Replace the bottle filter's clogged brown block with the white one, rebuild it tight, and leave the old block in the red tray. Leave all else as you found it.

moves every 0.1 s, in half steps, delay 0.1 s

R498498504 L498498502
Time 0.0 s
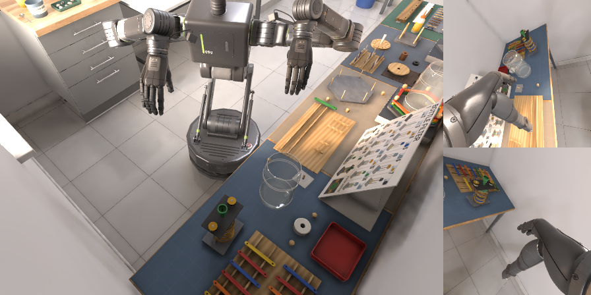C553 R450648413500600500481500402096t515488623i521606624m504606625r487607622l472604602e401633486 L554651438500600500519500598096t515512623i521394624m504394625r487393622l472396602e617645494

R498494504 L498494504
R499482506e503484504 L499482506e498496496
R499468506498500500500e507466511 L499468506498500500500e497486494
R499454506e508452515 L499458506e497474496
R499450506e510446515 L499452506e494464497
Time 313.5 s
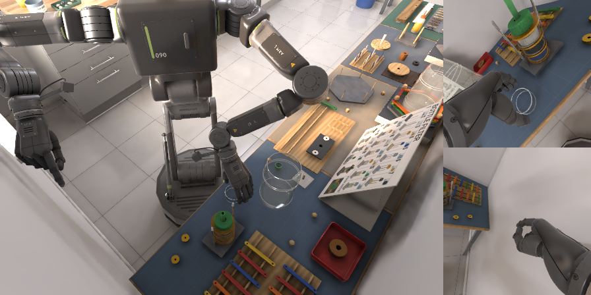C553 R390646347506598484530483406000t532578595i529610622m506540564r490537559l478537554e322601431 L505715365500600500447500585078t515500625i522407626m504407625r487407622l472406607e560628402

L501510502
hold
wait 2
L502500501500502500500t500496500i499505500m500506500r500505500l500505502
Lt500490500i499511500m500511500r500510500l500510502
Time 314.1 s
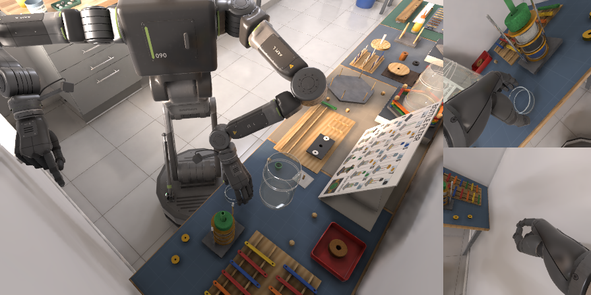C553 R390646347506598484530483406000t532578595i529610622m506540564r490537559l478537554e322601431 L505717365500600500447500585078t515500625i522407626m504407625r487407622l472406607e559629402

L502498501500500500500t500490500r500510500l500508502
L501498502500498500500t500492500i500504500m500505500r500504500
Lt500502500m501500500r500503500l500502500
L499498502500502500500t500498500i500502500m500501500r500505500l500505500
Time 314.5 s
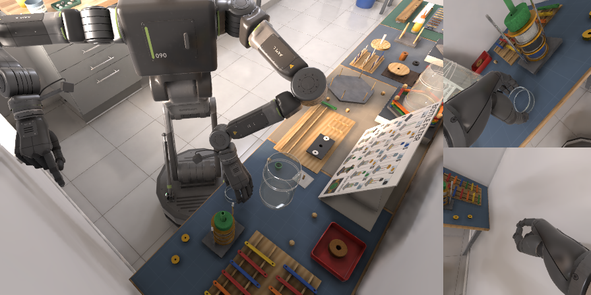C553 R390646347506598484530483406000t532578595i529610622m506540564r490537559l478537554e322601431 L505717365500600500447500585061t515492625i521416626m504417625r487416622l472414610e559629402

L502498501t501494500i500505500m500502500
L502498501500500500500t501489500i500506500m500503500
hold
L502496501t500489499i500507499m500504499r500502500l500502500
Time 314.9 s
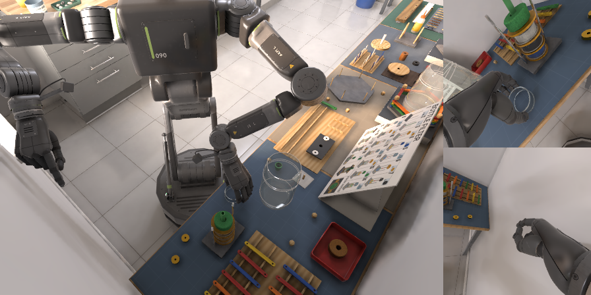C553 R390646347506598484530483406000t532578595i529610622m506540564r490537559l478537554e322601431 L505717365500600500448500585059t515491625i521417626m504417625r487421622l472419610e559629402

L502486501i500508499
L502468501m500505499
L501444498
L500420494500498500500e511450497
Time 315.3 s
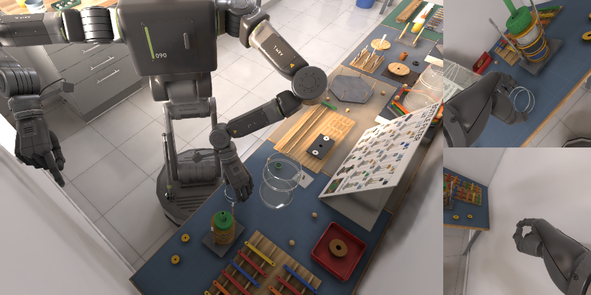C553 R390646347506598484530483406000t532578595i529610622m506540564r490537559l478537554e322601431 L505713365500600500448500585058t515491624i521417625m504418625r488423622l472421610e561626402

L497402487500496500500e506440493
L495388480500494500500e509438496
L496384478500492500500e507438498
L495382474500492500500e501436496
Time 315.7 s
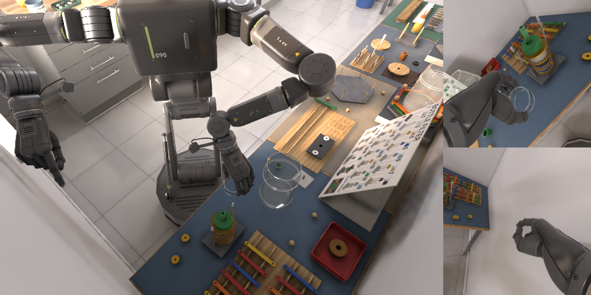C553 R390646347506598484530483406000t532578595i529610622m506540564r490537559l478537554e322601431 L505693362500600500445500584058t515491624i521417625m504418625r488423622l472421610e562614402

L492386467500492500500e494436492
L490394454500488500500
L484422431500480500500
L480450407500474500500
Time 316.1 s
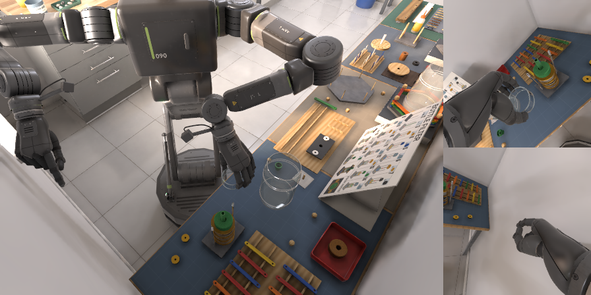C553 R390646347505598484530483406000t532578595i529610622m506540564r490537559l478537554e322601431 L503672354500600500439500579058t515491624i521418625m504418625r488423622l472421610e559604399

L475480396500472500500
L475496396500472500500e419504455
L481504418500478500500e429508464
L490504445498484499500e452506479
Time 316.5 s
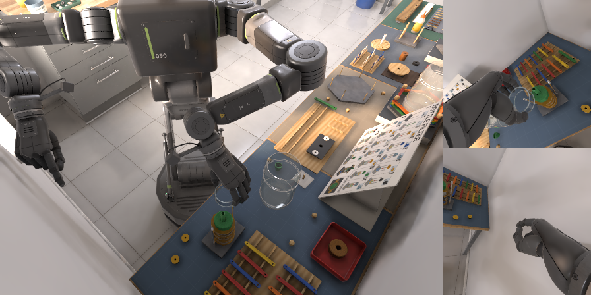C553 R390646347506598484530483406000t532578595i529610622m506540564r490537559l478537554e322600431 L497668334500600501425499566058t515491624i521418625m504418625r488423622l472421610e544604391

L499504475
hold
hold
hold
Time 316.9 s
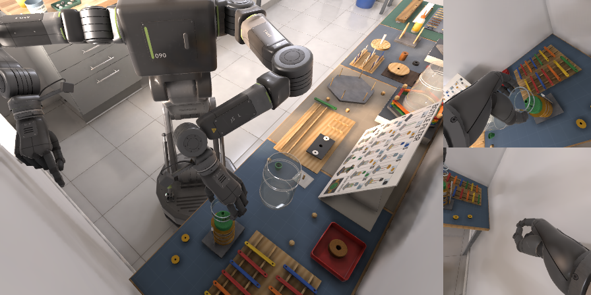C553 R390646347506598484530483406000t532578595i529610622m506540564r490537559l478537554e322601431 L496668328500600500422500562058t515491624i521418625m504418625r488423622l472421610e541605389

hold
hold
hold
L501498502
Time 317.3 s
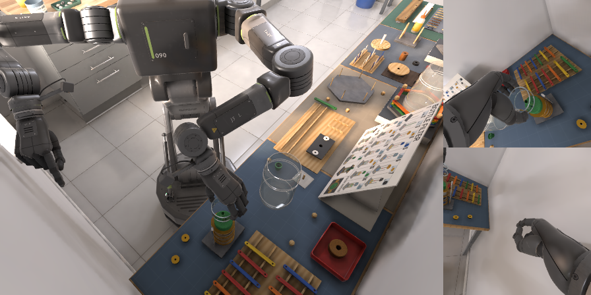C553 R390646347506598484530483406000t532578595i529610622m506540564r490537559l478537554e322601431 L496669328500600500422500562058t515491624i521418625m504418625r488423622l472421610e541605389

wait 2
L501510502
L501522502
L501542502
L501552502
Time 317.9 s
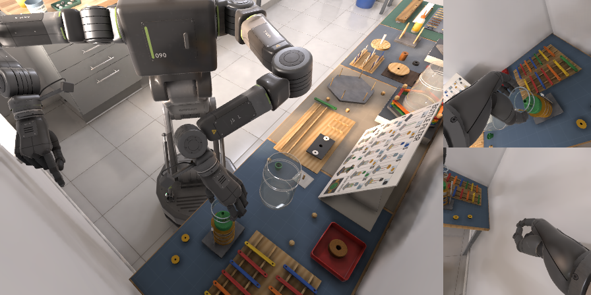C553 R390646347506598484530483406000t532578595i529610622m506540564r490537559l478537554e322601431 L496672328500600500422500562058t515491624i521418625m504418625r488423622l472421610e540608389

L501556502
L501546502
L501536502e492516498
L501530502e492510498
